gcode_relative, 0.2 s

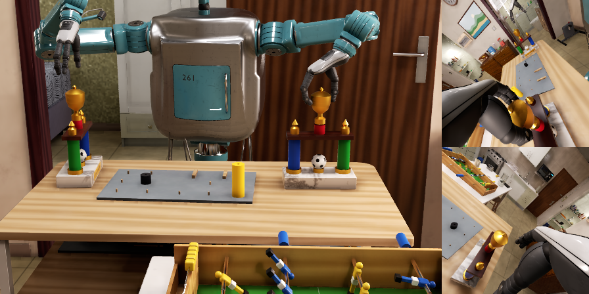R 462 -329 317, 0 0 -100, 100 0 0, 96, tips 15 -12 123, 21 106 124, 4 106 125. L 491 413 250, -1 1 -100, -49 87 1, 58, tips 16 -10 125, 24 -82 125, 6 -83 126. Base. Camera 2275 473 617, -94 -18 -27, -19 98 -1

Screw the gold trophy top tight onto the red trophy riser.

T2 G91 G1 X0.0 Y0.0 Z0.0 A-0.3 B0.0 C22.1 S57.4
T2 M100 (thumb) -0.4 -0.9 0.0
T2 M100 (middle) 1.0 0.9 0.0
